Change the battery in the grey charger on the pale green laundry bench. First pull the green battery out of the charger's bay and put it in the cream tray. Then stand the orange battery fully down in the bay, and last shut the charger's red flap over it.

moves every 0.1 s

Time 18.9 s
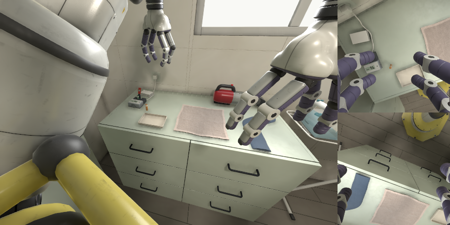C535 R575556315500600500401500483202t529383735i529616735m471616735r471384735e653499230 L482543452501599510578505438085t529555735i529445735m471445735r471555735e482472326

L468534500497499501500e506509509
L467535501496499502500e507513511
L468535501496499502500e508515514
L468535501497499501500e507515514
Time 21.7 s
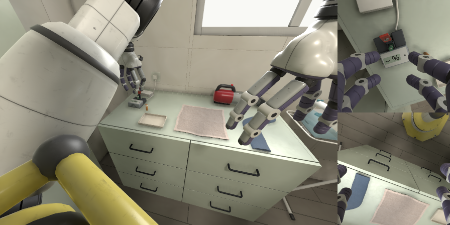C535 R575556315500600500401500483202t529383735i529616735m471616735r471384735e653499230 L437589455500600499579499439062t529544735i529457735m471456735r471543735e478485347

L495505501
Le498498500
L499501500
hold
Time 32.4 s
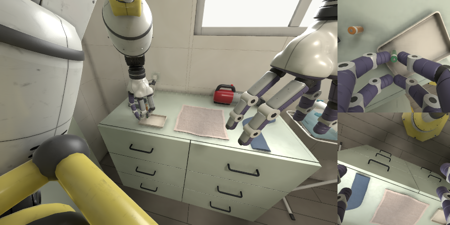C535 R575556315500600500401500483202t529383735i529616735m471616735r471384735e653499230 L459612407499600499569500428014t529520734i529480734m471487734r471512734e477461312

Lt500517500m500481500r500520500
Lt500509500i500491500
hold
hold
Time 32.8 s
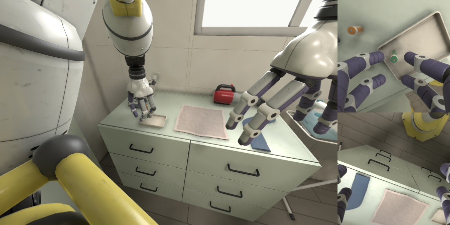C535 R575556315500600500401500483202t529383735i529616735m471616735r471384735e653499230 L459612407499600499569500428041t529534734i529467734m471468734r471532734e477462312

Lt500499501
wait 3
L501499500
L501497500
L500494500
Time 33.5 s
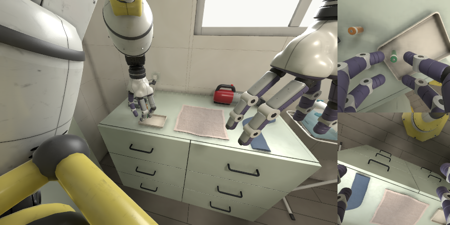C535 R575556315500600500401500483202t529383735i529616735m471616735r471384735e653499230 L459612407499600499569500428040t529533735i529467734m471468734r471532734e477462312

L500490500500497500500e500498495
L500486501500493500500e496496494
L501483506500489500500e499498496
L501484511500486500500e503502501
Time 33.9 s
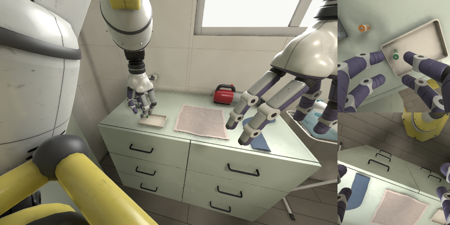C535 R575556315500600500401500483202t529383735i529616735m471616735r471384735e653499231 L459605408499600499577500437040t529533735i529467734m471468734r471532734e477460309

L500488518500484500500e501504509
L499493522500484500500e501507515
L499496525500484500500e504510519
L500498525500485500500e507513518
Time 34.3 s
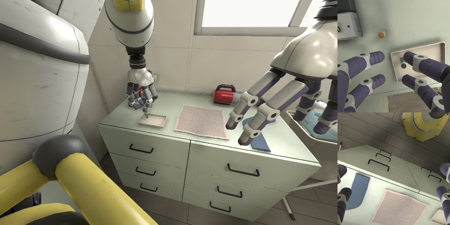C535 R575556315500600500401500483202t529383735i529616735m471616735r471384735e653499230 L459602416499600499589500454040t529533735i529467734m471468734r471532734e478463315

L500498524501484500500e508513516
L499499521501485500500e508512514
L500500518501488500500e506510512
L500501515501491500500e504508509
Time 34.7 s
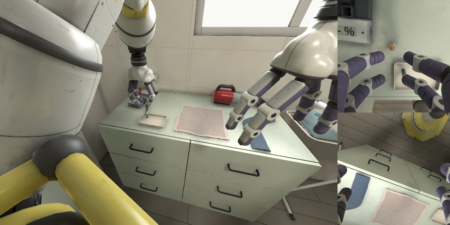C535 R575556315500600500401500483202t529383735i529616735m471616735r471384735e653499230 L459601426500600498597499475040t529533735i529467734m471468734r471532734e481469322

L500503510
L499503506
hold
L500501501501500500500
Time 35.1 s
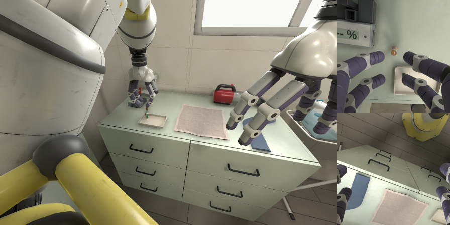C535 R575556315500600500401500483202t529383735i529616735m471616735r471384735e653499230 L459603429500600499598500479040t529533735i529467734m471468734r471532734e481470324

hold
hold
L499506499
L499512499e508507504
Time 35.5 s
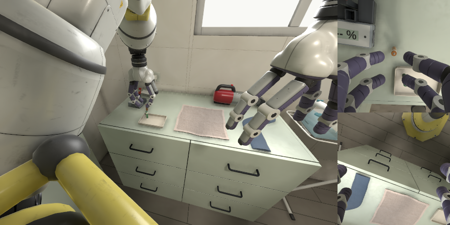C535 R575556315500600500401500483202t529383735i529616735m471616735r471384735e653499230 L459604429500600499598500479040t529533735i529467734m471468734r471532734e482471324

L500517500e509509506
L500518500e505508506
L500517499e502506505
L500513500e501504504
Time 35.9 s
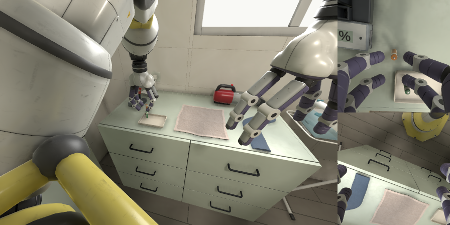C535 R575556315500600500401500483202t529383735i529616735m471616735r471384735e653499230 L459611428500600499598500479040t529533735i529467734m471468734r471532734e484474327

L500506500
hold
hold
hold
Lt500494500i500504501m500504501r500496501
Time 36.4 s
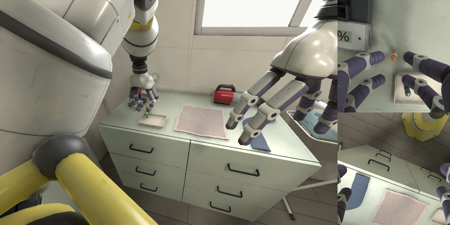C535 R575556315500600500401500483202t529383735i529616735m471616735r471384735e653499230 L458612428500600499598500479040t529533735i529467734m471468734r471532734e484474327

hold
Lt500494499i500504500m500504500r500496500
Lt500494500i500506500m500506500r500494500
Lt500495500i500506500m500506500r500494500
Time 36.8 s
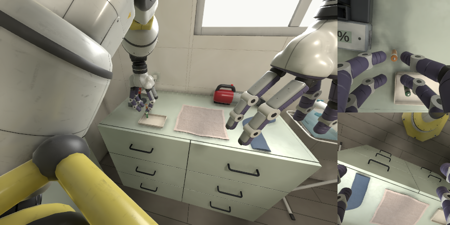C535 R575556315500600500401500483202t529383735i529616735m471616735r471384735e653499230 L458612428500600499598500479028t529525734i529472735m471472735r471528735e484474327

Lt500496500i500505500m500505500r500495500
Lt500495500i500506500m500506500r500494500
Lt500495500i500506500m500506500r500494500
Lt500495500i500506500m500506500r500494500
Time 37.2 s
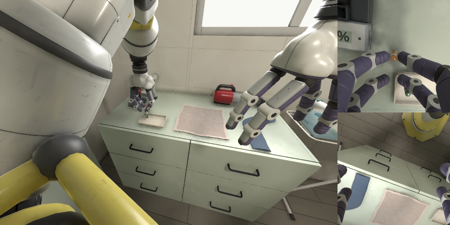C535 R575556315500600500401500483202t529383735i529616735m471616735r471384735e653499230 L458612428500600499598500479014t529519735i529479735m471480735r471520735e484474327

Lt500495500i500506500m500506500r500494500
Lt501500500i500501500m500506500r500494500
Lt500501500i500500499m500506500r500494500
Lm500506500r500494500
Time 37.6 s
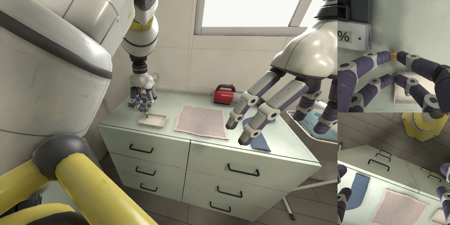C535 R575556315500600500401500483202t529383735i529616735m471616735r471384735e653499230 L458612429500600499598500479012t530518735i529480735m471487735r471513735e484474327

Lt500493498i500510497m500506497r500494497
Lt500484494i500522492m500517491r500483491
Lt500477489i500533485m500528484r500472484
Lt500476489i500535483m500530484r500470484
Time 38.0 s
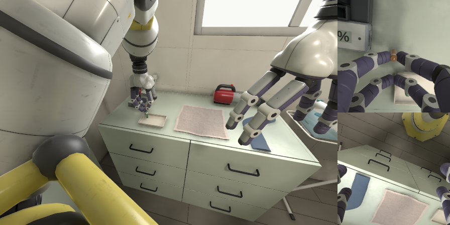C535 R575556315500600500401500483202t529383735i529616735m471616735r471384735e653499230 L458612428500600499598500479008t529516735i529483735m471490733r471510733e484474327

Lt500476489
hold
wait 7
L500493500
L499485501
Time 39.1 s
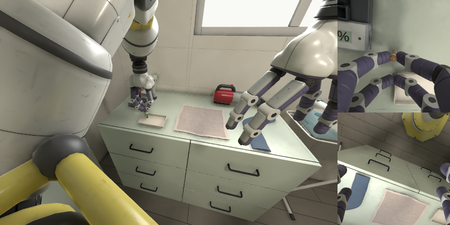C535 R575556315500600500401500483202t529383735i529616735m471616735r471384735e653499230 L458612428500600499598500479007t529515734i529483735m471490733r471509733e484474327

L496476505500501500500e494493497
L490474511500502500500e497499502
L480481521499503500500e506514515
L474491530499504500500e511528528
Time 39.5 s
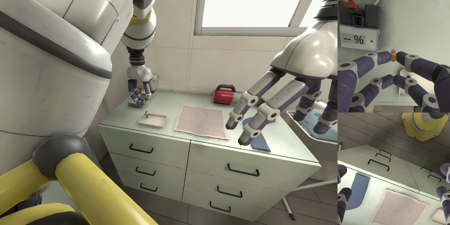C535 R575556315500600500401500483202t529383735i529616735m471616735r471384735e653499231 L455602432500600500597500477007t529515734i529483735m471490733r471510733e484475328

L471498534500504500500e503528534
L470500534500504500500e496525534
L472499531501504501500e494522531
L476501530501503501500
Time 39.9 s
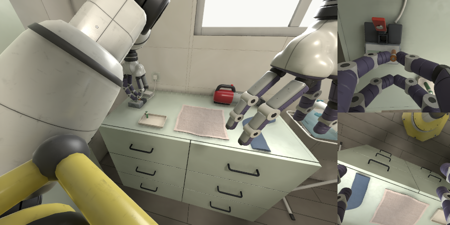C535 R575556315500600500401500483202t529383735i529616735m471616735r471384735e653499230 L442600447500600498595499470007t529515734i529483735m471490733r471509733e483486343

L486503523
L494503516
L499502508
hold
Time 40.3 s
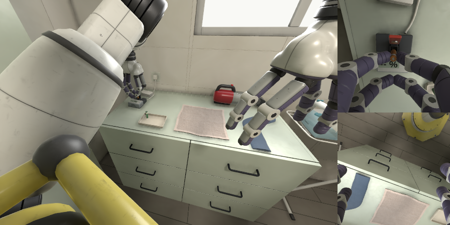C535 R575556315500600500401500483202t529383735i529616735m471616735r471384735e653499230 L438601454500600498595499469007t529515734i529483735m471490733r471509733e480489349

L500500500
hold
hold
L501501501
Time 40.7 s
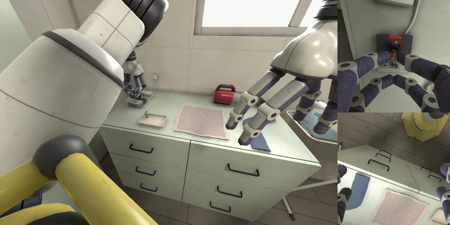C535 R575556315500600500401500483202t529383735i529616735m471616735r471384735e653499230 L438601455500600499595500469007t529515734i529483735m471490733r471509733e480489349

L501502502
L501503501
L500504500
L500504500
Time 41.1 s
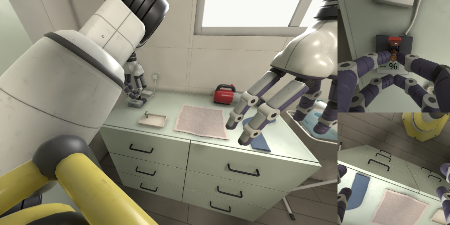C535 R575556315500600500401500483202t529383735i529616735m471616735r471384735e653499230 L438602455500600499595500469007t529515734i529483735m471490733r471509733e480490349

L500504500
L500505500
L500506500
L500507500
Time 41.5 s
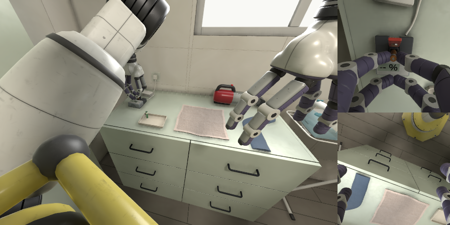C535 R575556315500600500401500483202t529383735i529616735m471616735r471384735e653499230 L438604455500600499595500469007t529515734i529483735m471490733r471509733e481491350

L500507500
L500508500e498501502
L500509500
L500509500
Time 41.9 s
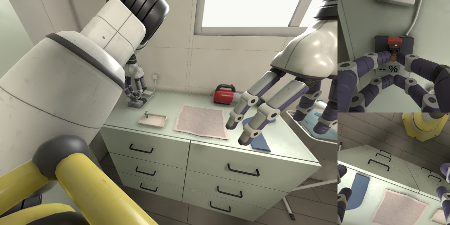C535 R575556315500600500401500483202t529383735i529616735m471616735r471384735e653499230 L438606455500600500595500469007t529515734i529483735m471490733r471509733e481491350

L500508500
L500508500
L500509500
L500509500
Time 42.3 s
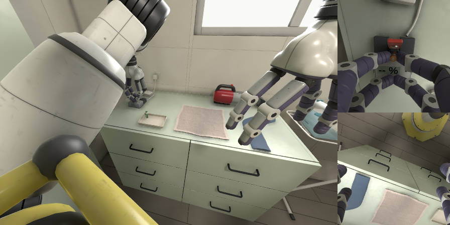C535 R575556315500600500401500483202t529383735i529616735m471616735r471384735e653499230 L438608455500600500595500469007t529515734i529483735m471490733r471509733e481492350

L500509500
L500511500
hold
L500501501499500500500
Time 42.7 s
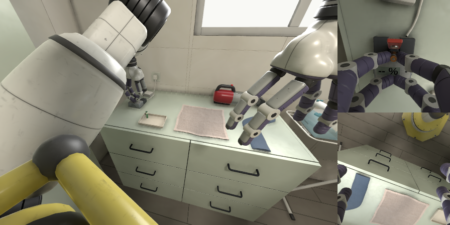C535 R575556315500600500401500483202t529383735i529616735m471616735r471384735e653499231 L438609455500600501595500469007t529515734i529483734m471490733r471509733e481492350

hold
hold
hold
hold
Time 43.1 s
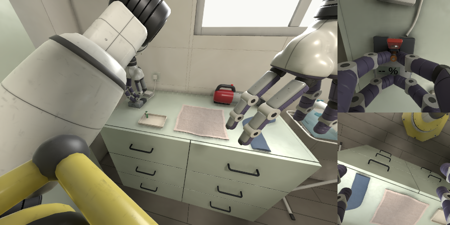C535 R575556315500600500401500483202t529383735i529616735m471616735r471384735e653499230 L438608455500600500595500469007t529515734i529483734m471490733r471509733e481492350

hold
L500500500500500500500
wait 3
Lt500485493i500523490m500520490r500480490
L500501499499500500500t500496498i500506498m500505498r500495498
Lt500501500i500499500m500498500r500502500
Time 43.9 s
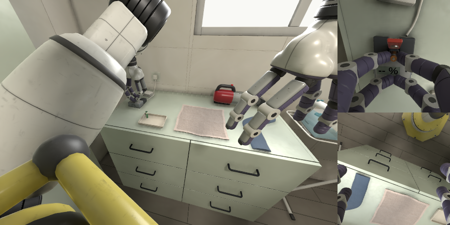C535 R575556315500600500401500483202t529383735i529616735m471616735r471384735e653499230 L438608455500600500595500469008t529516734i529482735m471490733r471510733e481492350

L500502499499500500500t500503500i500497500m500495500r500505500
Lt500506500i500494500m500490500r500510500
Lt500513500i500488500m500485501r500515501
Lt500510500i500490500m500487501r500513501
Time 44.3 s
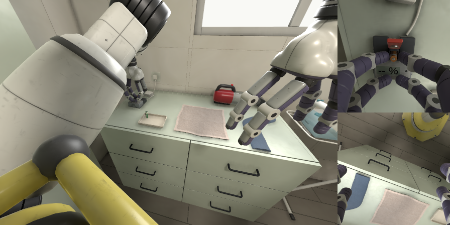C535 R575556315500600500401500483202t529383735i529616735m471616735r471384735e653499230 L438609455500600499595500469022t529524735i529476735m471480734r471520734e481493351

Lt500504500i500496500
hold
hold
hold
hold
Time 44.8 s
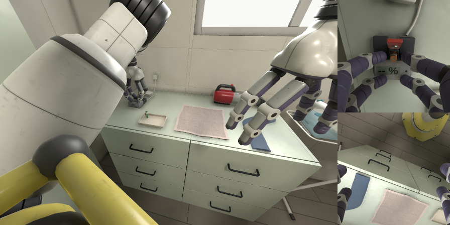C535 R575556315500600500401500483202t529383735i529616735m471616735r471384735e653499230 L438609455500600499595500469031t529528734i529472735m471472734r471528734e481493351

L500497500
L500492500
L500484500
L500476500e497492495
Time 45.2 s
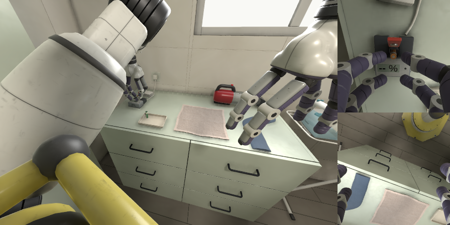C535 R575556315500600500401500483202t529383735i529616735m471616735r471384735e653499230 L438604455500600499595500469030t529528734i529472735m471472734r471528734e481492350

L499473500e495490494
L499478500e496492496
L500486500e498496498
L500494500e499498499
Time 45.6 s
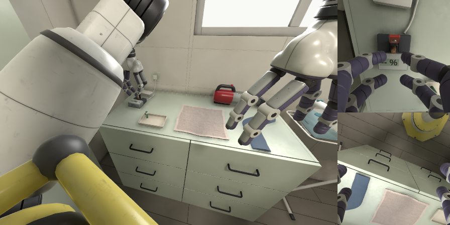C535 R575556315500600500401500483202t529383735i529616735m471616735r471384735e653499230 L438596455500600500595500469030t529528734i529472735m471472734r471528734e480488348

Le499500500
hold
hold
L502492504t500495500i500505500m500504500r500496500
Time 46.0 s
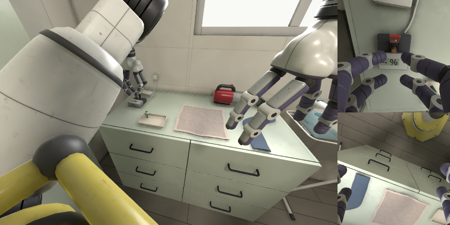C535 R575556315500600500401500483202t529383735i529616735m471616735r471384735e653499230 L438596455500600499595500469030t529528734i529472735m471472734r471528734e480488348

L503484508
L505479515500501500500t500495500i500505500m500504500r500496500e491500507
L508480524t500495500i500505500m500505500r500496500e487504513
L510488531500501500500t500495500i500505500r500496500e486512520
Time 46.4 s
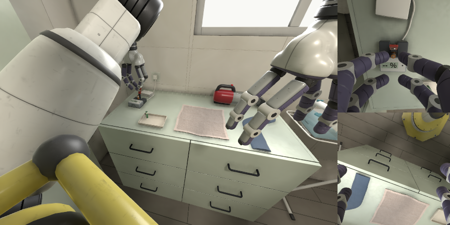C535 R575556315500600500401500483202t529383735i529616735m471616735r471384735e653499230 L440587461500600499595500468018t529521734i529477735m471477734r471523734e477489351

L510500533500501500500t500495500i500505500m500504500r500496500e492523524
L508513526t500495500i500505500m500505500r500496500e501527521
L505523515t500495500i500505500r500496500
L501525502t500495500i500505500m500505500r500496500
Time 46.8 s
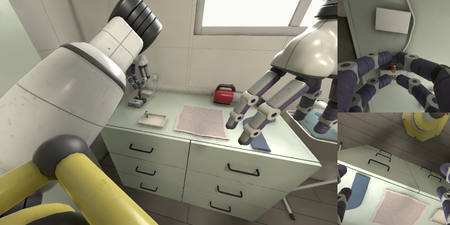C535 R575556315500600500401500483202t529383735i529616735m471616735r471384735e653499230 L444591472499600498594500467006t529515734i529484735m471483734r471518734e475499359

L497521492t500495500i500505500m500505500r500496500
L495510484t500496500i500505500m500505500r500496500
L494499480i500505500m500505500r500495500e509487484
L493493478m500505500r500495500e507484483
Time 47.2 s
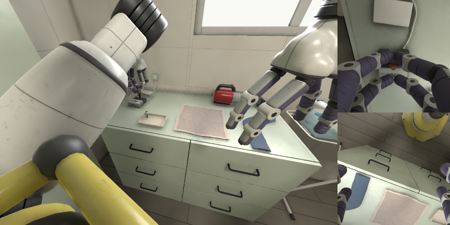C535 R575556315500600500401500483202t529383735i529616735m471616735r471384735e652499230 L441596465500600500594500467000t529511735i529488736m471489735r471513735e479497356

L492495477m500503500r500495500e507487485
L492499479t500496498i500506497m500504498r500497498e508491487
L493504480t500488495i500517492m500514493r500487493e507494490
L495507484t500481491i500528486m500525487r500476487e506497493
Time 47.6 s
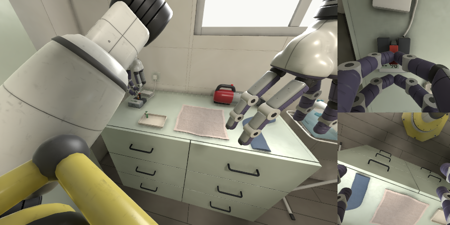C535 R575556315500600500401500483202t529383735i529616735m471616735r471384735e653499230 L439596457500600500594500467000t529510735i529489735m471490734r471511734e483492349

L496509488t500475488i500535481m500532483r500468483e505500496
L497511492e503502499
L498510495t500477488r500469484
L499509497
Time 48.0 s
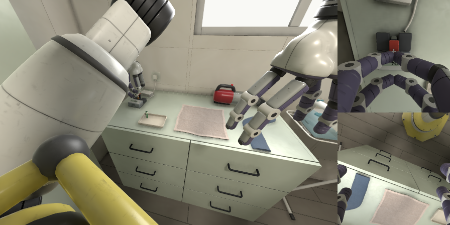C535 R575556315500600500401500483202t529383735i529616735m471616735r471384735e653499230 L437599453500600500594500467000t529509734i529490735m471491733r471510733e484492348

L500511498
L500514499t500479490i500531484m500528486r500472486
L500517500t500483492i500526488m500523489r500477490
Lt500486494i500521491m500518492r500482492
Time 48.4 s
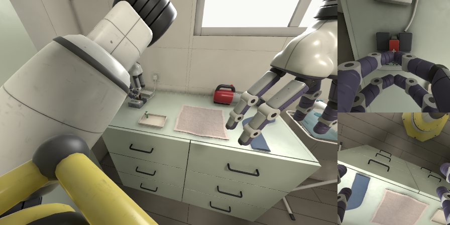C535 R575556315500600500401500483202t529383735i529616735m471616735r471384735e653499231 L437600454500600502594501467000t529509734i529490734m471491733r471511733e485492348

L500516500t500487494i500519492m500516493r500484493
Lt500486494i500520492m500518492r500482492
L500516500t500485493i500521491m500519491r500481491
Lt500484493i500522491m500520491r500480491
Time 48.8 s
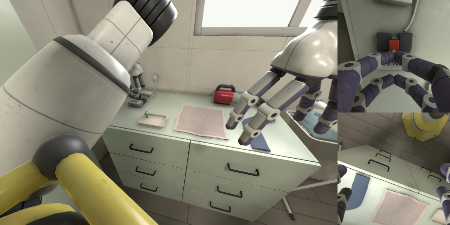C535 R575556315500600500401500483202t529383735i529616735m471616735r471384735e653499231 L437600454500600502594501467000t529510734i529491733m471491734r471511734e485492347

Lt500483492i500523490m500521490r500479490
L500514500
L500507500t500493495i500512494m500510494r500490494
L500498500t500512499i500491499m500490499r500509499e495500504
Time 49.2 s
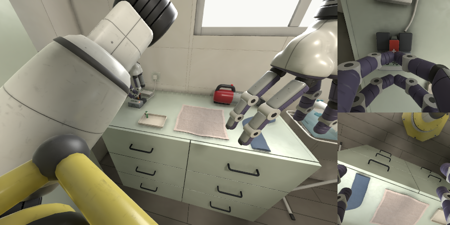C535 R575556315500600500401500483202t529383735i529616735m471616735r471384735e653499230 L437600453500600501594501467000t529510734i529490733m471491733r471511733e485492347

L500483500t500524501i500476501m500476501r500523501e493494501
L500466500i500475502m500475502r500523502e492489497
L500455500t500514501r500517502e491486494
L500454500e491486494
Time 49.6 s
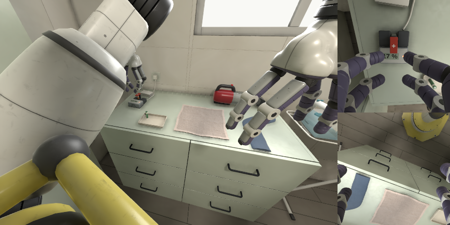C535 R575556315500600500401500483202t529383735i529616735m471616735r471384735e653499231 L437588453500600500594500467041t529533735i529467735m471467735r471533734e483488345

L500456501e491488495
L500459500e490489496
L500467500e491491497
L500479500
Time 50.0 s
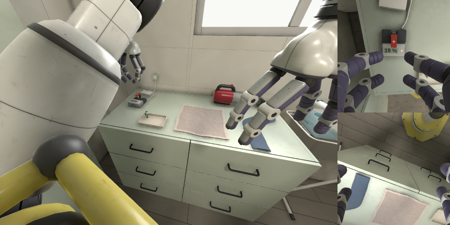C535 R575556315500600500401500483202t529383735i529616735m471616735r471384735e653499231 L437571453500600500595500467045t529535735i529465735m471465735r471535735e479483343

L500490501
L500497500
hold
hold
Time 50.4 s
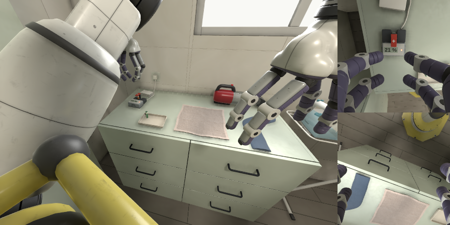C535 R575556315500600500401500483202t529383735i529616735m471616735r471384735e653499230 L437568453500600499595500467045t529535735i529465735m471465735r471535735e479483343

hold
hold
hold
hold
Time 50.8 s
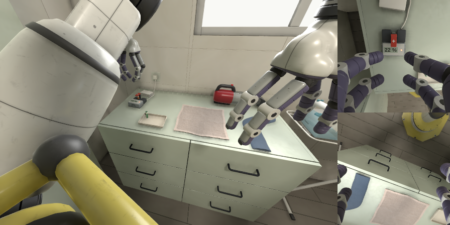C535 R575556315500600500401500483202t529383735i529616735m471616735r471384735e653499230 L437568453500600499595500467045t529535735i529465735m471465735r471535735e479483343

hold
hold
hold
hold
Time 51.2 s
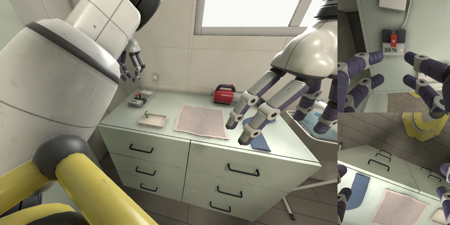C535 R575556315500600500401500483202t529383735i529616735m471616735r471384735e653499230 L437568453500600499595500467045t529535735i529465735m471465735r471535735e479483343

hold
hold
hold
hold
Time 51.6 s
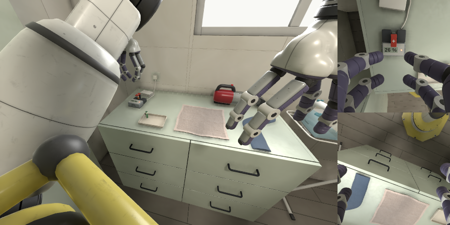C535 R575556315500600500401500483202t529383735i529616735m471616735r471384735e653499230 L437568453500600499595500467045t529535735i529465735m471465735r471535735e479483343

done
